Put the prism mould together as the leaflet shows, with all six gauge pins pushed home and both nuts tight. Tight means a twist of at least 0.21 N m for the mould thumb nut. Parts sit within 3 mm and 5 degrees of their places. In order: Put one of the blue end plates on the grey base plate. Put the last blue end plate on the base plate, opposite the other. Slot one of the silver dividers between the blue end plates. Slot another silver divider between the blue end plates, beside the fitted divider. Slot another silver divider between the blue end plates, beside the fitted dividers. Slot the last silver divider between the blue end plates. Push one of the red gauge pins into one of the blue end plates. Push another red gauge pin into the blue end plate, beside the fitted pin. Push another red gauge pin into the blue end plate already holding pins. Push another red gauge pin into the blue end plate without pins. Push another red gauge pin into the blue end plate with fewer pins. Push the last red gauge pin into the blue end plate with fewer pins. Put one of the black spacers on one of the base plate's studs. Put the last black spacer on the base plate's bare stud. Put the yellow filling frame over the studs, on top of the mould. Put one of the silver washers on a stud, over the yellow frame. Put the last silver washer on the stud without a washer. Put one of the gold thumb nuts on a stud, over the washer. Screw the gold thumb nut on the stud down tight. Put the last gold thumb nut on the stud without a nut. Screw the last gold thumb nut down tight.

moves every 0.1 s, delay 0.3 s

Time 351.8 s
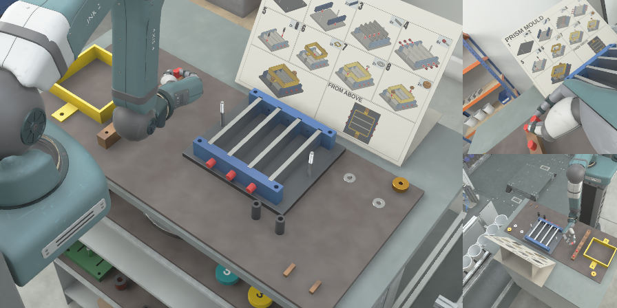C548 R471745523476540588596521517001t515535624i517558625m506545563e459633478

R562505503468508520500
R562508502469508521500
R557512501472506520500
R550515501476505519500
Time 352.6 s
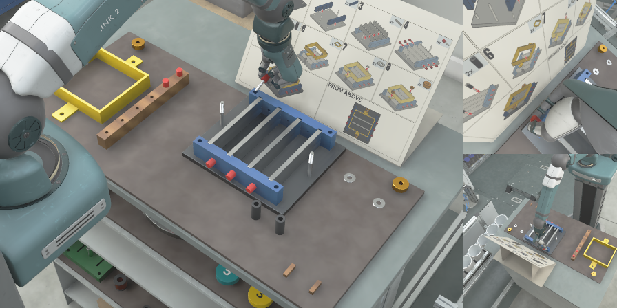C548 R517750525455580539569559459001t516535624i517558626m506545563e477630465

R502514500
hold
hold
hold
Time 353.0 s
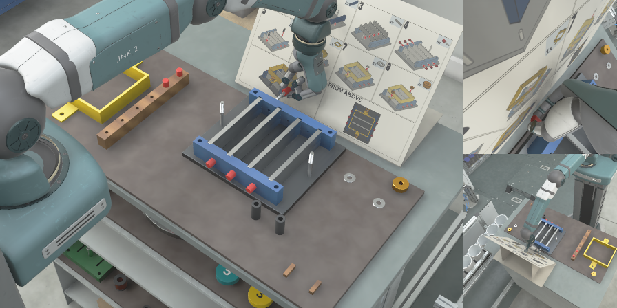C548 R527759525444578528559561447001t516535624i517558626m506545563e483656466

R500500501
hold
R499500500500498501500
R499500499499497501500
R499500499
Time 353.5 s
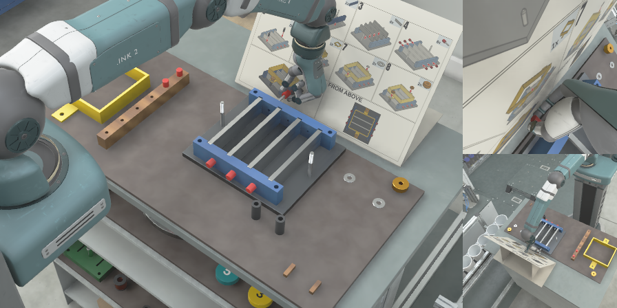C548 R527760525445578529559561447001t516535624i517558626m506545563e483657466

R499500498
R498500498
R498500497
hold
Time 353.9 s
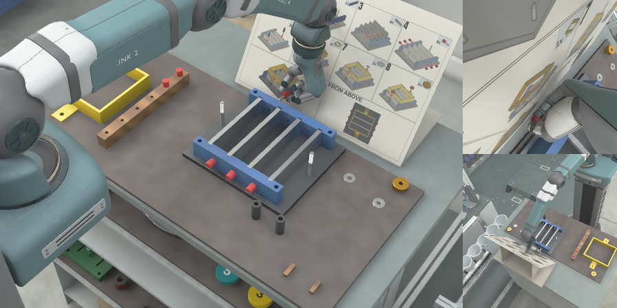C548 R526760524443578527560561448001t516535624i517558626m506545563e483658466

hold
hold
R498500498499501501500
R496501495
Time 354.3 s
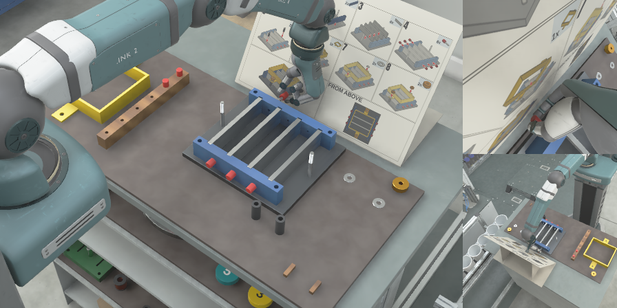C548 R525761523443578527560561448001t516535624i517558626m506545563e483656466

R495501493499501501500
R495500493
R495500494499499501500t504516495
R496500494498497502500
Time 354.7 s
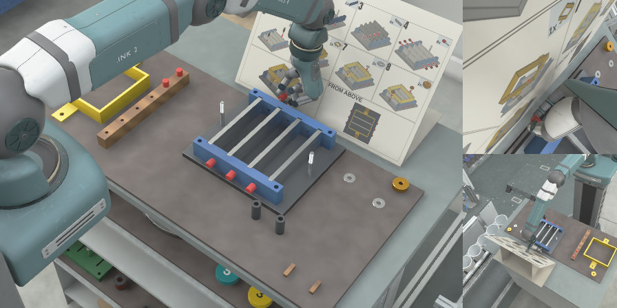C548 R525761523443578527559561447001t516535624i517558626m506545563e483655466

R496500494497496504500
R496500495496496505500
R497500497
hold
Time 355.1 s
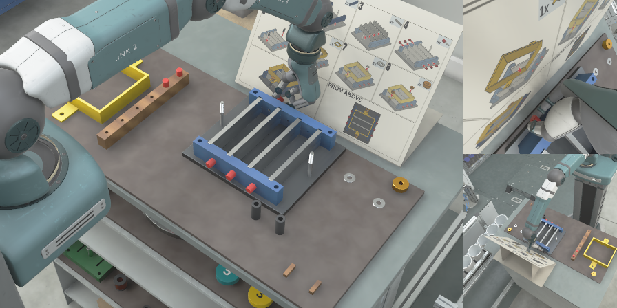C548 R522761519440577524559562447001t516535624i517558626m506545563e483653466

hold
R500500500 B500500500
R500500500
hold
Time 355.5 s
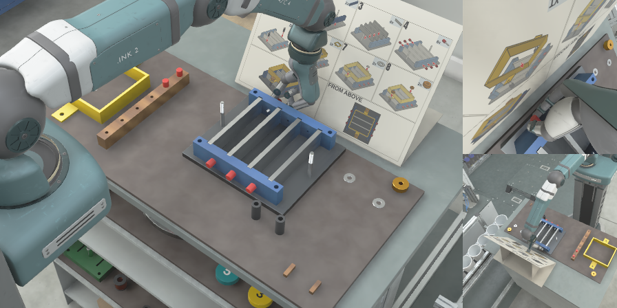C548 R521761519437575520558562447001t517535624i517558626m506545563e483655466

hold
R500500500500500500500
hold
hold
hold
